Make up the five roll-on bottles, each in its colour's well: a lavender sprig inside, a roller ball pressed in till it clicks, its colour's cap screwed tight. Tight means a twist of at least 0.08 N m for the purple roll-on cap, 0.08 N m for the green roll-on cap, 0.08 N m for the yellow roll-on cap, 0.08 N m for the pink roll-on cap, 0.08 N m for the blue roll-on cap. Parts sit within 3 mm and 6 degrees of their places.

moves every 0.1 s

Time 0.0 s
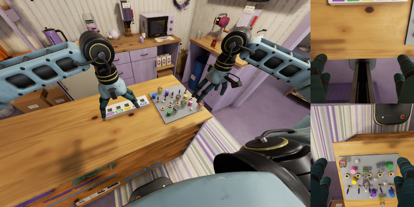C549 R562584338499600500406499465112t519434631i519566631m481566631r481434631e614548289 L465581316500600500593500536112t519566631i519434631m481434631r481566631e405538272 E479549

R495499504e502490493 L498501501
R495496504e502487493 L499499501
R495490504e502480493 L499492501e499488498
R495480504e502472494 L499482501e499480498
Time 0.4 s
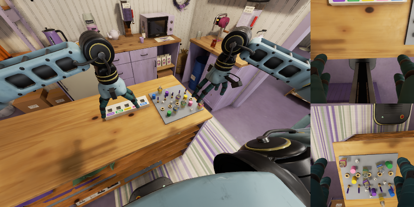C549 R562584338499600500406499465112t519434631i519566631m481566631r481434631e614549289 L465581316500600500593500536112t519566631i519434631m481434631r481566631e405538272 E479549

R495471504e501468495 L499473501e499472498
R495467504e501465496 L498469501e500468498
R495469505e501464495 L498471502e499469498
R494473505e502462494 L498474502e499471499
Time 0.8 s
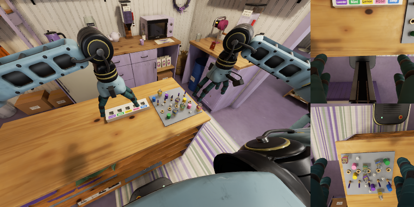C549 R562582338499600500406499465112t519434631i519566631m481566631r481434631e614550290 L465579316500600500593500536112t519566631i519434631m481434631r481566631e405538272 E479549

R494477505e503456491 L499479502e498472499
Re503461490 L499487501e498479499
R494491505
hold
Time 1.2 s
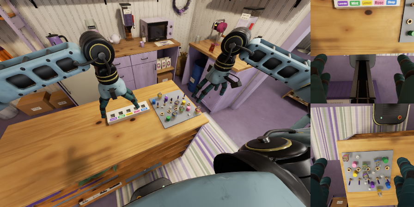C549 R562584338499600500406499465112t519434631i519566631m481566631r481434631e614549290 L465581316500600500593500536112t519566631i519434631m481434631r481566631e405538272 E479549

hold
hold
hold
B500500503
B499500512
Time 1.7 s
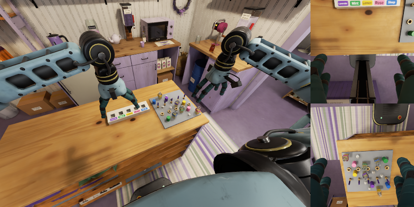C549 R562584338499600500406499465112t519434631i519566631m481566631r481434631e614549289 L465581316500600500593500536112t519566631i519434631m481434631r481566631e405538272 E479549

B498499525
B498498540
B497498553
B497497563
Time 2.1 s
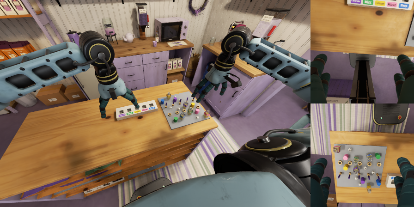C549 R562584338499600500406499465112t519434631i519566631m481566631r481434631e615549287 L465581316500600500593500536112t519566631i519434631m481434631r481566631e405538274 E479549

B496497570
B496497575
B496497577
B496497576
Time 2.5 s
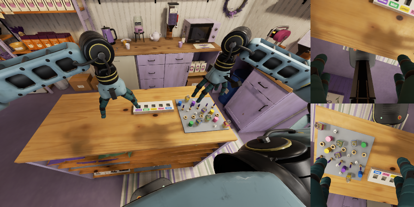C549 R562584338499600500406499465112t519434631i519566631m481566631r481434631e615549287 L465581316500600500593500536112t519566631i519434631m481434631r481566631e406538275 E479549

B496497571
B497497565
R500500502 B498497556
R506502501500500500500e502483491 L507500501 B498498544
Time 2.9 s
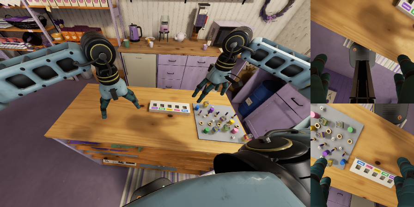C549 R564584337500600500407500464112t519434631i519566631m481566631r481434631e619547285 L467582315500600500593500536112t519566631i519434631m481434631r481566631e409538273 E479549

R508503500e501484492 B498499529
Re501487493 B499499514
hold
hold
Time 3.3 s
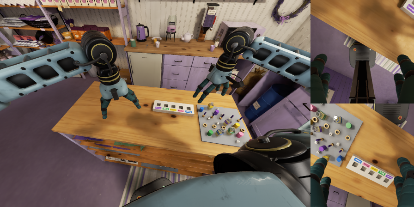C549 R564584337500600500407500464112t519434631i519566631m481566631r481434631e617543285 L467581315500600500593500536112t519566631i519434631m481434631r481566631e408537271 E479549

hold
hold
hold
E490498
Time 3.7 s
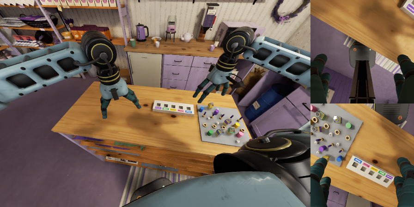C549 R564584337500600500407500464112t519434631i519566631m481566631r481434631e617543285 L467581315500600500593500536112t519566631i519434631m481434631r481566631e408537271 E479549

E471495
E453492
E452492
hold
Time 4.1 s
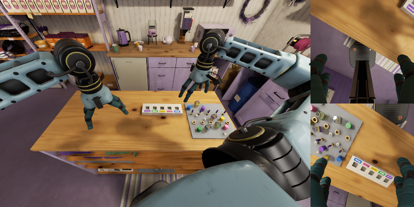C548 R548584345500600500413500451112t519434631i519566631m481566631r481434631e608544301 L455582309500600500587500549112t519566631i519434631m481434631r481566631e403538257 E470548

hold
hold
hold
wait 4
R503502505500498500500
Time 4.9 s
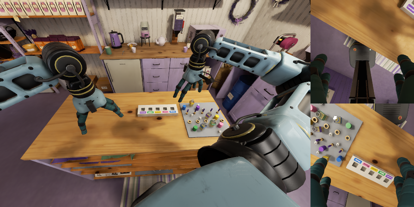C547 R541585347500600500416500446112t519434631i519566631m481566631r481434631e604544307 L451582306500600500584500554112t519566631i519434631m481434631r481566631e402538251 E467547

R508502510500495500500
R516502518500490500500e503494494
R526501525500484500500e504494492
R537501532500479500500e506494489
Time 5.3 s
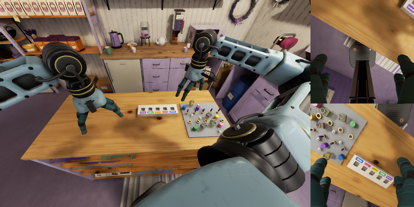C547 R545585351500600500421500439112t519434631i519566631m481566631r481434631e604543306 L451582306500600500584500554112t519566631i519434631m481434631r481566631e402538251 E467547

R549502537501475499500e507494487
R562503539501472499500e509493483
R574505538502470499500e510493480
R586506533501468499500e511495478
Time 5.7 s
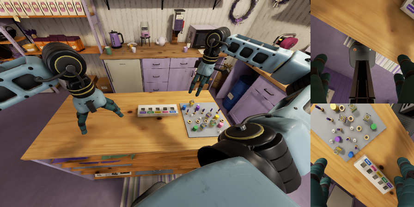C547 R559585360500600500438500422112t519434631i519566631m481566631r481434631e606542302 L451582306500600500584500554112t519566631i519434631m481434631r481566631e402538251 E467547

R594509526501468499500e512497475
R599511517501468499500e513501473
R600515507501469498500e513503472
R595517498501471498500e512503473
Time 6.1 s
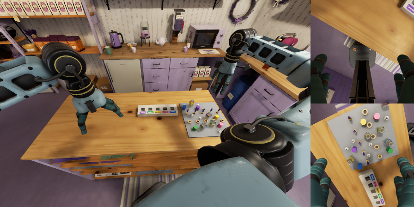C547 R591587368499600501472501404112t519434631i519566631m481566631r481434631e610542296 L451582306500600500584500554112t519566631i519434631m481434631r481566631e401538251 E467547

R587519491500474499500e510503476
R574519488499479499500e509506478
R559517487499483499500e507504482
R542514490499488499500e505503485
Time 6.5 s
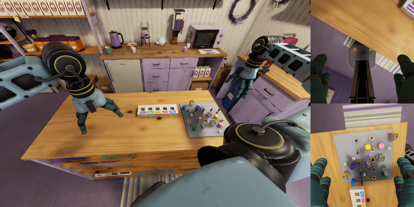C547 R613592365499600501495501400112t519434631i519566631m481566631r481434631e612544290 L451582306500600500584500554112t519566631i519434631m481434631r481566631e401538251 E467547

R526510494e503500489
R513505498500496499500e503501492
Re502499493
hold
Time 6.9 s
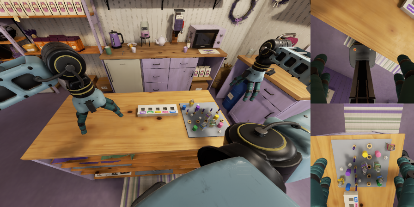C547 R622595363500600500504500400112t519434631i519566631m481566631r481434631e613545289 L451582306500600500584500554112t519566631i519434631m481434631r481566631e401538251 E467547

hold
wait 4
R501503503
R501504504
hold
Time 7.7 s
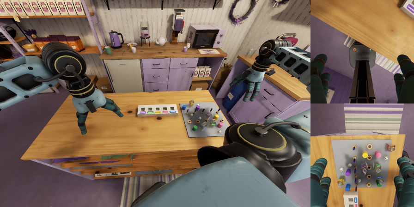C547 R622595363500600500504500400112t519434631i519566631m481566631r481434631e613545289 L451582306500600500584500554112t519566631i519434631m481434631r481566631e401538251 E467547

hold
hold
hold
R494507502500495500500t500511500i500490500m500490500r500510500
R486515501500489500500t500512500i500488500m500488500r500512500
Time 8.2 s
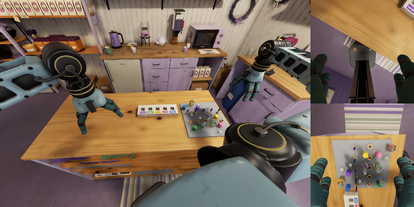C547 R622595363500600500505500400111t519437632i519564631m481564631r481436631e613545289 L451582306500600500584500554112t519566631i519434631m481434631r481566631e401538251 E467547

R476531501499484500500t500511500i500489500m500489500r500511500
R468546500499482500500t500511499i500490499m500490499r500510499
R463558499499482500500t500511500i500489500m500489500r500511500
R462564499500482501500t500511500i500489500m500489500r500511500
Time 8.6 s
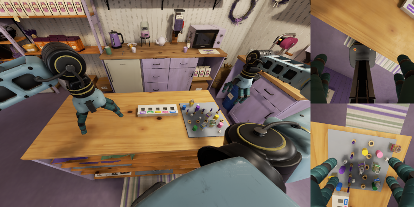C547 R615604363501600500520500402084t519451631i519551631m481551631r481449631e613545289 L451582306500600500584500554112t519566631i519434631m481434631r481566631e401538251 E467547

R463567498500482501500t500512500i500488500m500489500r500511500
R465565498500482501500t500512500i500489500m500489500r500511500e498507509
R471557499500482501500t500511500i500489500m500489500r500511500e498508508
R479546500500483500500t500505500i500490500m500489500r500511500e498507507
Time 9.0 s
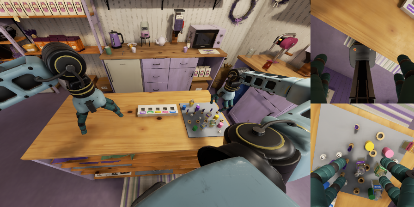C547 R602626362500600499541499409053t519467631i519536631m481537631r481463631e612548292 L451582306500600500584500554112t519566631i519434631m481434631r481566631e401538251 E467547

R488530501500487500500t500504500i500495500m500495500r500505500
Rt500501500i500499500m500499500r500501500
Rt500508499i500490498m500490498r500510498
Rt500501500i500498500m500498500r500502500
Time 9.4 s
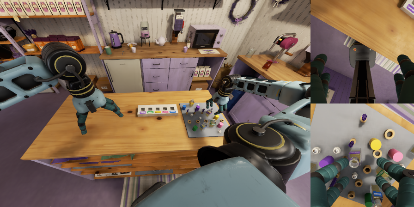C547 R599633362500600500551499414042t519472631i519530631m481530631r481470631e611549295 L451582306500600500584500554112t519566631i519434631m481434631r481566631e401538251 E467547

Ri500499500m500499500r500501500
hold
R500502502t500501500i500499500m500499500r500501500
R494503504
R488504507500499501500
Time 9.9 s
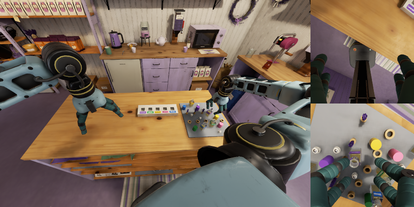C547 R598633362500600500551499414039t519473631i519528631m481528631r481472631e611549295 L451582306500600500584500554112t519566631i519434631m481434631r481566631e401538251 E467547

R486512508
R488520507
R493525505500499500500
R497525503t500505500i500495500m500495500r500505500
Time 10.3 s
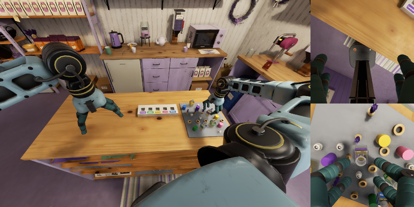C547 R594638363500600500552500414038t519473631i519527631m481527631r481473631e610551298 L451582306500600500584500554112t519566631i519434631m481434631r481566631e402538251 E467547

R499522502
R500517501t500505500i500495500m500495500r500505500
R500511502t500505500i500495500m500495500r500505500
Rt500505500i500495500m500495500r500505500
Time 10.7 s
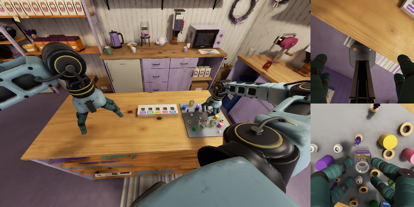C547 R594643363500600500552500415027t519479631i519522631m481522631r481478631e609552300 L451582306500600500584500554112t519566631i519434631m481434631r481566631e401538251 E467547

R501504502t500501500i500498500m500495500r500505500
Ri500500499m500495500r500505500
Rm500495500r500505500
Rm500495500r500505500
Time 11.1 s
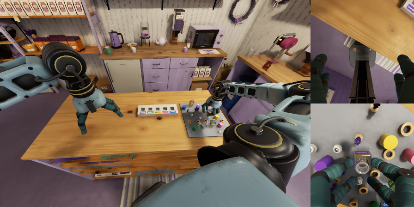C547 R594643364500600500552500415026t519479631i519522631m481516631r481484631e609552301 L451582306500600500584500554112t519566631i519434631m481434631r481566631e402538251 E467547

Rm500495500r500505500
Ri500501501m500495500r500505500
Rm500495500r500505500
Rm500495500r500505500
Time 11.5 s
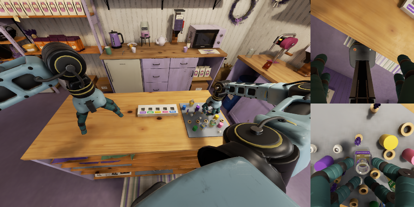C547 R594643364500600500552500415027t519480631i519523631m481511631r481489631e609552300 L451582306500600500584500554112t519566631i519434631m481434631r481566631e402538251 E467547

Rm500495500r500505500
Rt500502499i500498499m500499499r500501499
Rt500508497i500488496m500491495r500509495
Rt500513495i500479492m500483490r500517490
